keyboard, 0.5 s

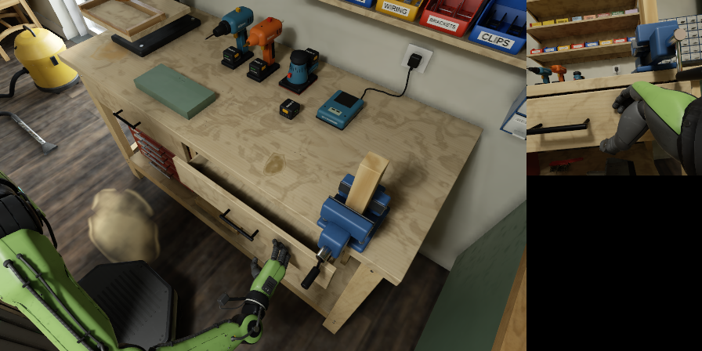R 1 874 378, -8 52 85, 74 -54 41, 66, tips 15 5 124, 21 88 125, 5 85 125, -12 87 122. Camera 1651, -1 80 60, 100 1 0

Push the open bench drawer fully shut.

> d37 w46 e10 l3 z3 middle -1 3 0 ring 0 2 -1
